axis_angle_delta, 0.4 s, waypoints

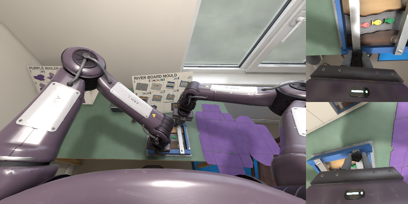R 435 -172 81, 0 0 -100, -17 -98 0, 31. L 268 -28 81, 0 0 -100, -15 -99 0, 31. Base. Head 0 52. Camera 131 -2 693, 61 0 -79, 0 -100 0

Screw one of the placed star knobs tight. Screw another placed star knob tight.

right position: 0.1 0.0 -0.1; rotation: 0.00 0.00 -1.00 51.7; gripper: 1.8
left position: 0.0 0.0 0.1; rotation: 0.00 0.00 -1.00 51.5; gripper: 1.8
base: 0.0 0.0 0.0
